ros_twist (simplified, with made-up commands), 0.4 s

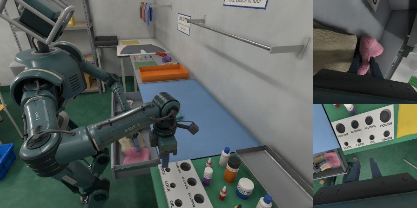R 439 -463 1008, -1 -1 -100, -1 -100 1, 28. L 382 -108 713, 13 -73 -67, 11 -66 74, 28. Base. Camera 327 -861 1472, 18 83 -52, 98 -22 0

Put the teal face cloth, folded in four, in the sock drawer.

right_twist: {linear: {x: 0.000, y: 0.000, z: 0.000}, angular: {x: 0.00, y: 0.00, z: 0.00}}
right_gripper: {position: 0.028}
left_twist: {linear: {x: -0.005, y: 0.027, z: 0.018}, angular: {x: 0.00, y: 0.00, z: 0.00}}
left_gripper: {position: 0.028}
cmd_vel: {linear: {x: 0.000, y: 0.000}, angular: {z: 0.000}}
